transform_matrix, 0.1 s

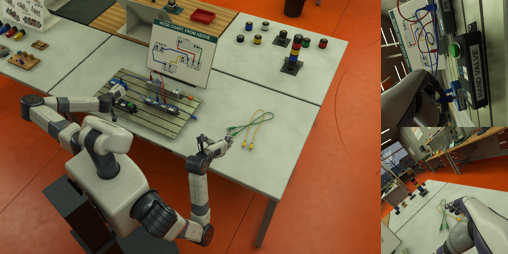R 520 -82 235, 58 72 -38, 76 -65 -6, 96, tips 15 -12 123, 21 106 124, 4 106 125, -13 107 122, -28 104 102. L 443 588 97, 20 83 -52, -97 23 0, 2, tips 16 -34 106, 18 -57 108, 7 -45 62, -10 -43 56, -22 -42 50. Base. Camera -149 -645 1400, 42 46 -78, 70 -71 -4
right matrix: 0.288 0.758 0.585 0.520 0.258 -0.649 0.715 -0.082 0.922 -0.055 -0.383 0.235; gripper: 0.096; thumb: 0.015 -0.012 0.123; index: 0.021 0.106 0.124; middle: 0.004 0.106 0.125; ring: -0.013 0.107 0.122; little: -0.028 0.104 0.102
left matrix: -0.123 -0.972 0.198 0.443 -0.502 0.233 0.833 0.588 -0.856 0.003 -0.517 0.097; gripper: 0.002; thumb: 0.016 -0.034 0.106; index: 0.018 -0.057 0.108; middle: 0.007 -0.045 0.062; ring: -0.010 -0.043 0.056; little: -0.022 -0.042 0.050
base: 0.000 0.000 0.000

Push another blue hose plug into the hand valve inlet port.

left matrix: -0.101 -0.972 0.211 0.445 -0.470 0.233 0.851 0.587 -0.877 -0.013 -0.481 0.095; gripper: 0.000; thumb: 0.017 -0.043 0.102; index: 0.020 -0.048 0.103; ring: -0.010 -0.043 0.055; little: -0.021 -0.042 0.050
